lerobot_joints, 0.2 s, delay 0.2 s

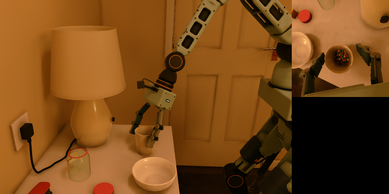R joints -6 43 12 104 14 8 -35, 606 209 864, 38 27 -89, 57 -82 0, 98. Torso joints 366. Camera 566 958 1296, 3 -93 -35, -100 -4 1
{"j1.pos": -6.4, "j2.pos": 42.9, "j3.pos": 12.1, "j4.pos": 104.3, "j5.pos": 13.8, "j6.pos": 7.9, "j7.pos": -34.8, "grip.pos": 71, "t1.pos": 366.4}

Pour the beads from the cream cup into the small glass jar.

{"j1.pos": -6.3, "j2.pos": 42.8, "j3.pos": 12.2, "j4.pos": 104.4, "j5.pos": 13.8, "j6.pos": 7.8, "j7.pos": -34.8, "grip.pos": 42, "t1.pos": 366.4}
